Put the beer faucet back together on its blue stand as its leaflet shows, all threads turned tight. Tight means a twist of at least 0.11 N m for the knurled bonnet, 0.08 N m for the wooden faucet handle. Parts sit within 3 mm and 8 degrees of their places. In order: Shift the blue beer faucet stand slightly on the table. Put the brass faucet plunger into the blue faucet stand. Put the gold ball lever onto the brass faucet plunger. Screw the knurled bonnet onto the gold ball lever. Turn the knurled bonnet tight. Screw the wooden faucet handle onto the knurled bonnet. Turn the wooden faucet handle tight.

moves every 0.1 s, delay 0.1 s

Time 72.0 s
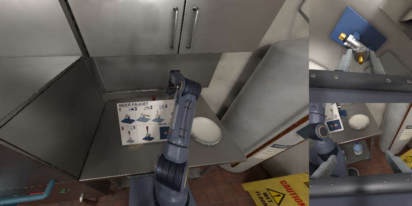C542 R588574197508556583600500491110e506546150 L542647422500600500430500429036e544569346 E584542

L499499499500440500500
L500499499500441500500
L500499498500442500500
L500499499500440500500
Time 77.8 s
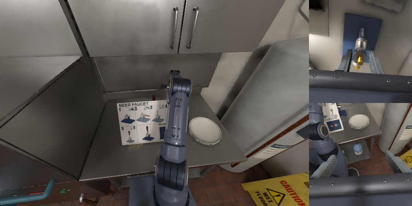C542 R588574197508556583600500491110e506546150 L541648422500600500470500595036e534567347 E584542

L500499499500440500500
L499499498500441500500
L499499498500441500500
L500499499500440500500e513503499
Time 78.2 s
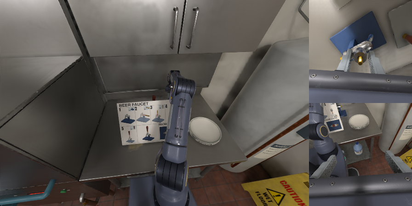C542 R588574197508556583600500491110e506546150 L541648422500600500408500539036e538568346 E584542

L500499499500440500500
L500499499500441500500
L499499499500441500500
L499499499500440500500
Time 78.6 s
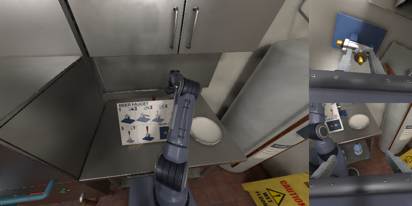C542 R588574197508556583600500491110e505546150 L542648422500600500411500455036e542569346 E584542

L499499499500441500500
L500499499500440500500
L500499499500440500500
L500499499500441500500
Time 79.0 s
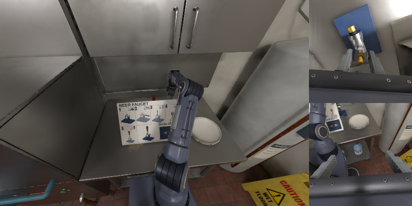C542 R588574197508556583600500491110e506546150 L541648422500600500476500403036e546570346 E584542

L499499499501440500500
L499499499501440500500
L499499499500441500500
L500499499500444500464
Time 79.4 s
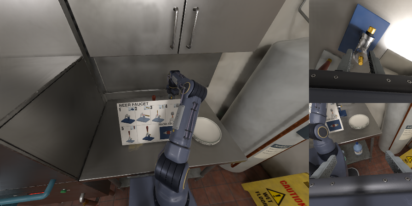C542 R588574197508556583600500491110e506546150 L541648422500600500559500419036e550571346 E584542

L500499499500465500500
L499499499500487500500
L499499499
L499499499500500500500
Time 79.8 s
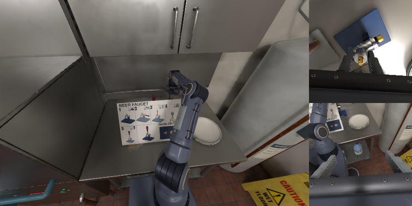C542 R588574197508556583600500491110e505546150 L542648422500600500587500451027e552573346 E584542

L499499499
L499499499500504500500
L499499499500524500500
L499499499500546500500
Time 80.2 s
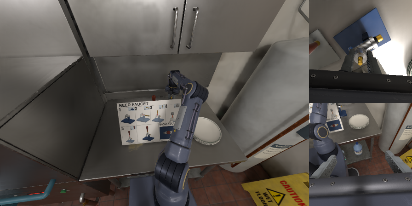C542 R588574197508556583600500491110e505546150 L542648422500600500584500446026e552573346 E584542

L499499499500557500500
L499499499500559500500
L499499499500559500500
L499499499500560500500
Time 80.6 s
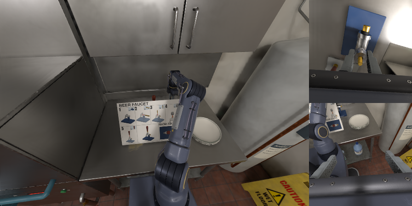C542 R588574197508556583600500491110e505546150 L542648422500600500518500402026e548571346 E584542

L499499500500560500500e494497500
L499499500500559500500
L499499500500560500500
L499499500500559500500
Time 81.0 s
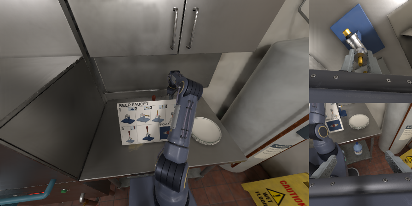C542 R588574197508556583600500491110e505546150 L542648422500600500437500422026e545570346 E584542

L499499500500560500500
L499499500500559500500
L499499500500560500500
L499499500500560500500
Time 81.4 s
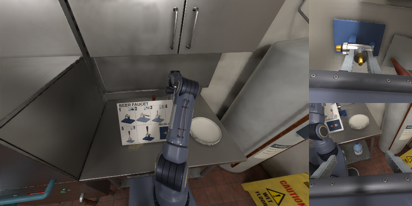C542 R588574197508556583600500491110e506546150 L542648422500600500400500498026e541568346 E584542

L499499500500559500500
L499499500500559500500
L500499500500559500500
L500499500500560500500
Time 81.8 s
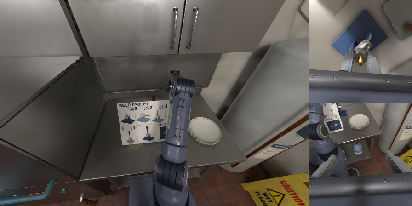C542 R588574197508556583600500491110e506546150 L541648422500600500434500575026e537567347 E584542

L500499500500559500500
L500499500500559500500
L500499500500560500500
L500499500500559500500
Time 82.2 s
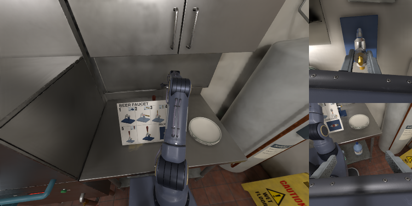C542 R588574197508556583600500491110e506546150 L541648422500600500514500599026e533567347 E584542

L500499499500560500500
L500499499500559500500
L500499499500561500500
L500499499500557499500
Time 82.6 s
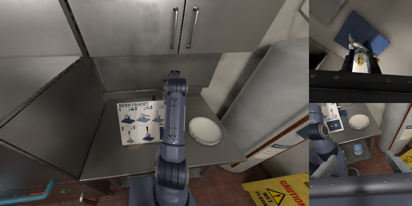C542 R588574197508556583600500491110e506546149 L541648422500600500583501555027e530567347 E584542

L500499499500537500500
L500499499500515500500
hold
hold
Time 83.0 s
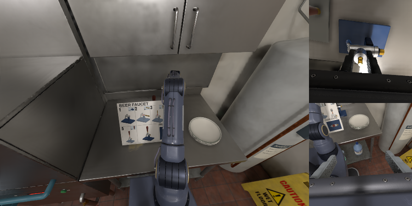C542 R588574197508556583600500491110e506546150 L542648422500600500599500515026e528568348 E584542

L500499498500501500528
hold
hold
hold
L499499499
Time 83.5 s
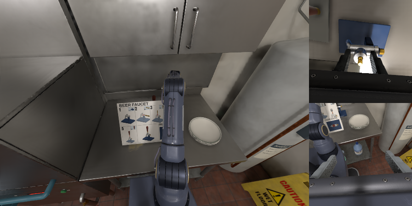C542 R588574197508556583600500491110e506546150 L542648422500600500599500514050e528567348 E584542

hold
L499497499
L500487499
L499475499
L496464501503497501500
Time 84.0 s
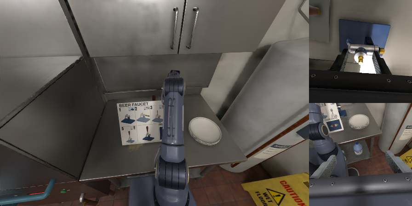C542 R588574197508556583600500491110e506546150 L541646422500600500599500514054e528567347 E584542

L489460502505493502500
L476462507512486506500
L463469511518478510500
L456482512522473511500
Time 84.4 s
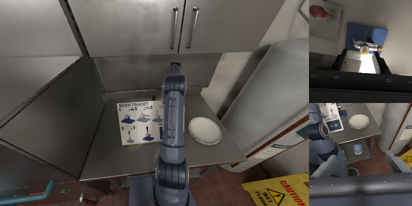C542 R588574197508556583600500491110e506546150 L536631423495600508597503525054e527561342 E584542

L454495512522473511500
L455510512521475511500
L458520511519477510500
L468525507514483507500
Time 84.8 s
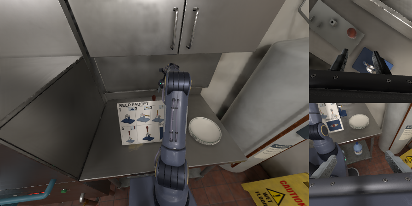C542 R588574197508556583600500491110e506546150 L518628429472590532580504560054e528554335 E584542

L481521504508491504500
L491512501503496502500
hold
L500500499
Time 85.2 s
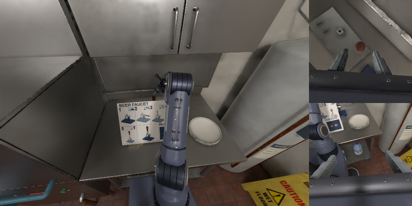C542 R588574197508556583600500491110e506546150 L508637431460583538568500573054e530556337 E584542

hold
hold
hold
L497509502
L493518505
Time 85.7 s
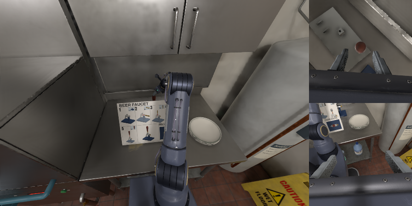C542 R588574197508556583600500491110e506546150 L508637431459583538568500573054e530557337 E584542

L491524507
L491524507
L492524507
L492523507
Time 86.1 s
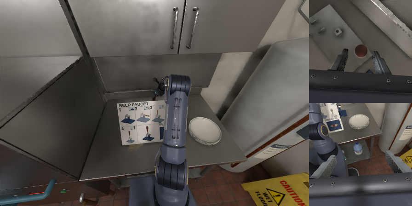C542 R588574197508556583600500491110e506546150 L505648435459583538568500573054e530561342 E584542

L493520505
L495515503
L497508501501500501500
hold
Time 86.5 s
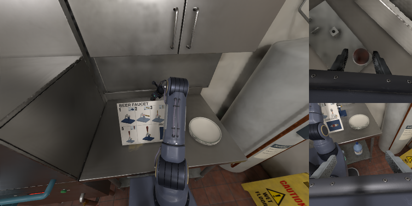C542 R588574197508556583600500491110e506546150 L502656437459583538568500573054e530567347 E584542

hold
hold
L500498499500500500460
L500499499500500500460
L500499499500500500460
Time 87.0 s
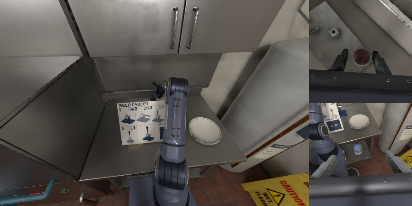C542 R588574197508556583600500491110e506546150 L502656437459583538568500573054e531567347 E584542

L500499499500500500460
L500499499500500500463
hold
L499497499
L499487499
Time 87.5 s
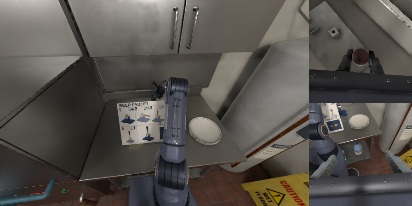C542 R588574197508556583600500491110e506546150 L502656437459583538568500573034e531567347 E584542

L500475499
L502466498
L505461497500498500500
L513454494500493500500
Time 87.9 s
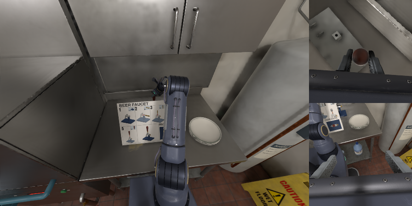C542 R588574197508556583600500491110e506546150 L502645437458583538568500574034e530564345 E584542

L522452490500489500500
L530452487500486500500
L535454484500483500500
L539460482500481500500
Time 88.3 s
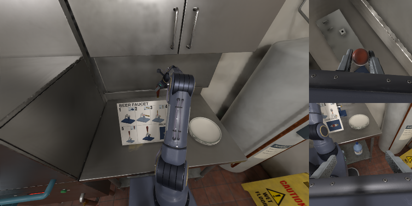C542 R588574197508556583600500491110e506546150 L513626433453583530555500584034e533559339 E584542

L543465481500480501500
L546474480500479501500
L544485481499480501500
L534497486499485500500
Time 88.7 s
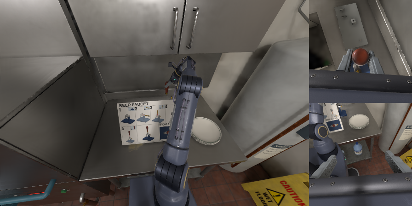C542 R588574197508556583600500491110e505546150 L531613425446583516529500596034e541561340 E584542

L523505490500491500500
L510505494
L503501497500499500500
hold
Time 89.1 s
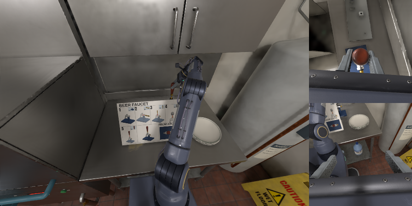C542 R588574197508556583600500491110e505546150 L539614422444582510517500598034e547566342 E584542

hold
L499503499
L499507499
L499508499
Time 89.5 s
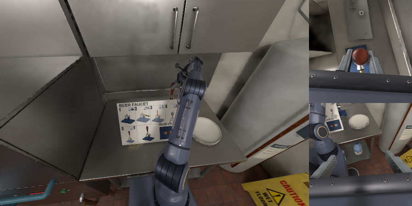C542 R588574197508556583600500491110e505546150 L539615422444583509517501598034e547566342 E584542

L499507499
L499505499
L500504499500502500500
L500501500500516500500
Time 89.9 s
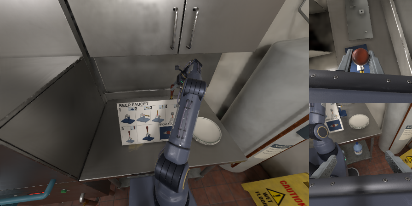C542 R588574197508556583600500491110e505546150 L539618422444583509517501598034e547566342 E584542

L500501501500531500500
L501501501500538499500
L501501501500539499500
L502501501499540500500
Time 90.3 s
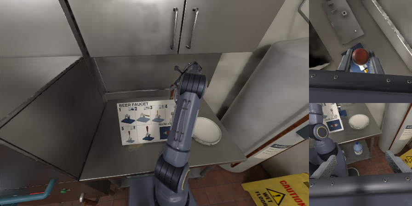C542 R588574197508556583600500491110e506546150 L539618423453582532557500582034e541556334 E584542

L502501501499539500500
L502501501499539500500
L502501501499539500500
L502501500499538500500
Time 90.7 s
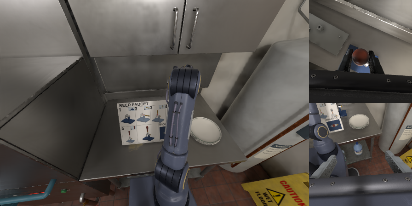C542 R588574197507556583600500491110e506546150 L541618424479582552593500538034e530546324 E584542

L502500500500536500500
L501498500500523500500
L500497500
L500496500500502501500
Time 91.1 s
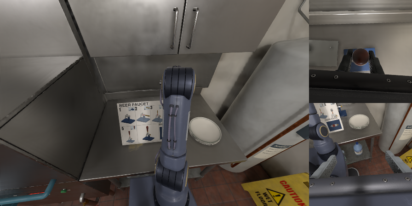C542 R588574197508556583600500491110e506546150 L541618424501582557600500498034e524543319 E584542

hold
L499497499500500500500
hold
L499497499500500500512
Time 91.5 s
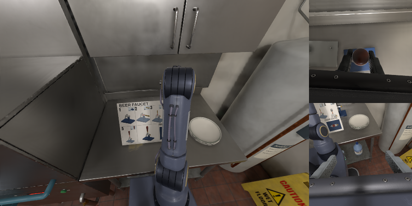C542 R588574197508556583600500491110e506546150 L541618424501583556600501497034e524543319 E584542

hold
hold
hold
hold
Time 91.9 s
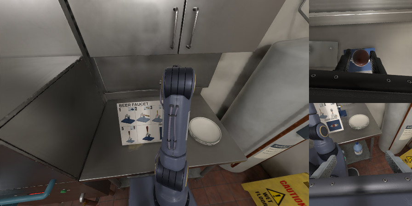C542 R588574197508556583600500491110e506546150 L541618424502583556600501496046e524544319 E584542

hold
L500501499500498500500
L499503499496484499500
L498505498491468498500
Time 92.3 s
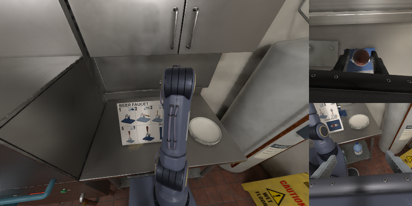C542 R588574197508556583600500491110e506546150 L541618424500583556600500500046e524543319 E584542

L498507498489457497500
L497508497488450495500
L497508497488446493500
L499508496490445490500
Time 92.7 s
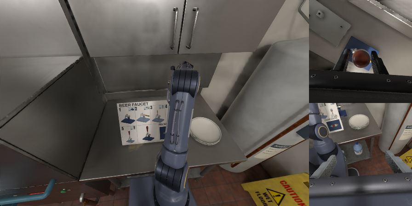C542 R588574197508556583600500491110e505546150 L540621423476592533580499560046e532549328 E584542

L500509496492444488500
L500509496494443486500
L500509497497443485500
L501508497501443485500
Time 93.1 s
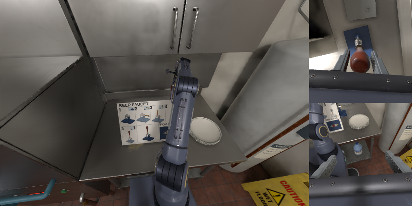C542 R588574197508556583600500491110e505546150 L541625422480598502510500600046e539563342 E584542

L502506498504443486500
L501504499505441489500
L500502499504440493500
L500501499503441497500
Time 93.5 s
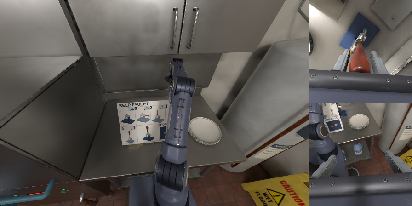C542 R588574197508556583600500491110e506546150 L541628422498600499433500574046e536565345 E584542

L500500499501440499500
L500499499500442500500
L500499499500440500500
L500499499500440500500
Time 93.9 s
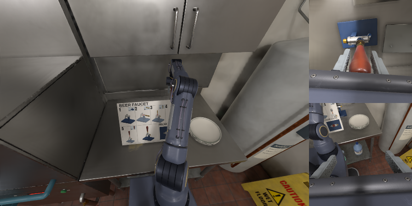C542 R588574197508556583600500491110e506546150 L541628422500600500400500496046e538564344 E584542

L500499498500441500500
L499499498500441500500
L499499499500440500500
L499499499500441500500
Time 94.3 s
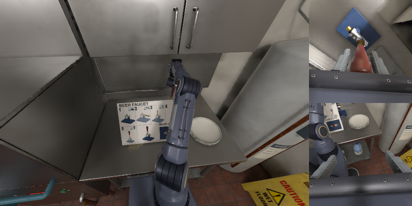C542 R588574197508556583600500491110e506546150 L541628422500600500439500421046e541565343 E584542

L500499499500442500500
L500499499500440500500
L500499499501451500500
L500499499501473500500
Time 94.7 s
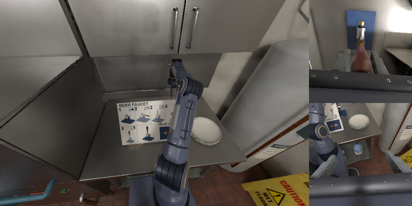C542 R588574197508556583600500491110e506546150 L541628422500600500518500402046e543566344 E584542

hold
L499499499500499500500
L499499499
hold
L499499499500493500500
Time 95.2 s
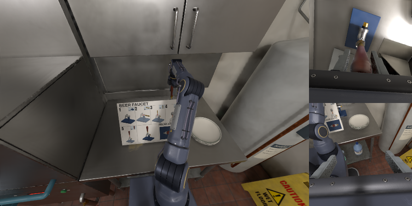C542 R588574197508556583600500491110e506546150 L541628422500600500532500405046e544566343 E584542

L499499499500476500500
L500499499500463500500
L501499499500457500500
L501499499500465500460
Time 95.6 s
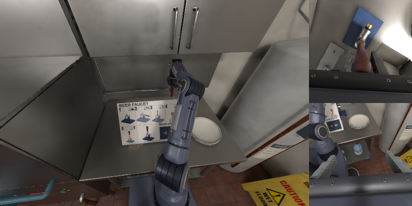C542 R588574197508556583600500491110e506546150 L541628422500600500558500419046e545567343 E584542

L500499499500481500460
L499499499500495500460
hold
L499499499500500500461
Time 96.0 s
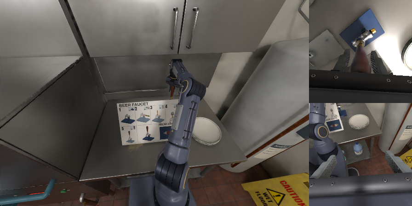C542 R588574197508556583600500491110e506546150 L542628422500600500581500441039e546567344 E584542

hold
L500499498500511500500
L500499498500532500500
L499499499500549500500
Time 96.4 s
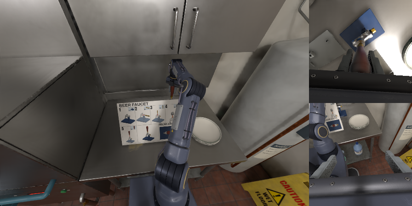C542 R588574197508556583600500491110e506546150 L542628422500600500578500437034e546567344 E584542

L499499499500556499500
L499499499500557499500
L499499499500556500500
L500499499500558500500
